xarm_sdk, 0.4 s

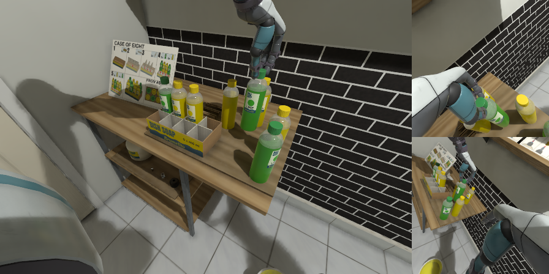R 576 -158 343, 0 0 -100, 77 64 0, 119, tips 21 -14 152, 30 130 154, 6 130 155. L 713 249 288, 1 1 -100, -100 9 -1, 21, tips 21 -36 153, 30 -80 155, 6 -75 154. Base. Camera 244 55 451, 58 49 -65, 65 -76 0
right.set_servo_cartesian([576.1, -158.1, 343.1, 180.0, -0.1, 130.0])
right.set_gripper_position(850)
right.move_thumb(21.3, -13.6, 151.9)
right.move_index(29.9, 129.6, 153.6)
right.move_middle(5.8, 130.3, 154.5)
left.set_servo_cartesian([712.8, 249.2, 287.5, -179.3, 0.4, -95.4])
left.set_gripper_position(147)
left.move_thumb(21.2, -36.3, 153.0)
left.move_index(29.6, -80.0, 154.9)
left.move_middle(5.8, -74.5, 154.1)
base.move(0.0, 0.0, 0.0)

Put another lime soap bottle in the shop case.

right.set_servo_cartesian([576.2, -158.3, 342.7, 180.1, 0.0, 130.0])
right.move_thumb(21.2, -13.5, 151.9)
right.move_index(30.0, 129.5, 153.6)
right.move_middle(5.7, 130.2, 154.5)
left.set_servo_cartesian([658.9, 325.0, 318.4, -179.8, 0.6, -95.4])
left.set_gripper_position(42)
left.move_thumb(24.0, -59.3, 146.0)
left.move_index(29.0, -62.1, 148.9)
left.move_middle(6.3, -67.8, 151.4)
base.move(0.2, 0.0, 0.0)
